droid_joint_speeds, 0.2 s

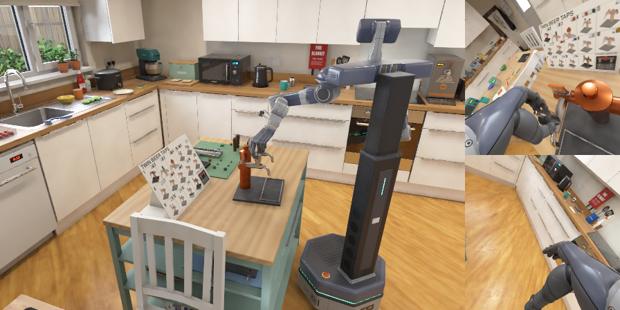R joints 95 24 -44 122 46 -105 -24, 330 -405 255, 0 0 -100, 100 0 0, 96, tips 15 -12 123, 21 106 124, 4 106 125, -13 107 122, -28 104 102. L joints 32 70 92 119 -46 -72 -48, 50 586 244, -1 -2 -100, 26 -97 1, 24, tips 23 -26 124, 24 -67 126, 5 -63 124, -10 -43 56, -22 -42 50. Torso joints 688. Base. Camera -1194 1184 877, 85 -32 -42, -35 -94 0

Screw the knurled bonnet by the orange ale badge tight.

[-0.02, 0.01, -0.01, -0.02, -0.01, 0.02, 0.01, 0.00, 0.000, 0.000, 0.000, 0.000, 0.000, 0.000, 0.000, 0.000, 0.000, 0.000, 0.000, 0.000, 0.000, 0.000, 0.000, 0.15, -0.09, -0.02, 0.02, 0.31, -0.34, -0.56, 0.91, -0.009, 0.002, -0.001, 0.000, 0.000, 0.000, 0.000, 0.000, 0.000, 0.000, 0.000, 0.000, 0.000, 0.000, 0.000, 0.000, 0.000, 0.000, 0.00]
